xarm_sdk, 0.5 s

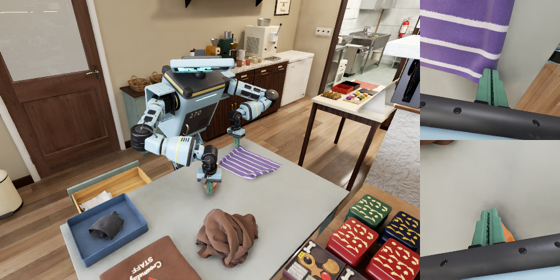R 519 -325 867, -1 0 -100, -73 -68 0, 2. L 308 138 824, 17 1 -99, -98 -5 -17, 1. Base. Camera 1114 -904 1649, -61 60 -51, 70 72 0
right.set_servo_cartesian([519.3, -325.0, 866.8, 179.8, 0.5, -47.3])
right.set_gripper_position(13)
left.set_servo_cartesian([307.9, 137.5, 824.4, -170.3, 0.0, -86.8])
left.set_gripper_position(10)
base.move(0.0, 0.0, 0.0)

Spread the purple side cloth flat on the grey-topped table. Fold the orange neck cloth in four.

right.set_servo_cartesian([521.7, -328.3, 859.8, 179.9, 0.6, -48.1])
right.set_gripper_position(25)
left.set_servo_cartesian([307.9, 137.6, 824.8, -170.4, 0.0, -86.8])
left.set_gripper_position(12)
base.move(0.1, -0.1, 0.0)
